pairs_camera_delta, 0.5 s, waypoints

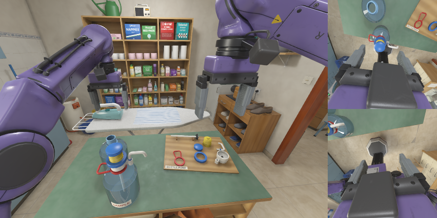R 137 4 294, 0 90 44, 99 -5 11, 94. L -196 -12 454, 0 90 44, 99 -5 11, 94. Base. Camera 639, 0 -89 -45

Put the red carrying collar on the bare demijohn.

R: position x=+0 y=+1 z=-6 rotation rx=+0.3 ry=+0.0 rz=+0.0 | L: position x=+0 y=+0 z=-7 rotation rx=+0.4 ry=+0.0 rz=+0.0 | base forward=+39 left=+3 turn_left=+9.2
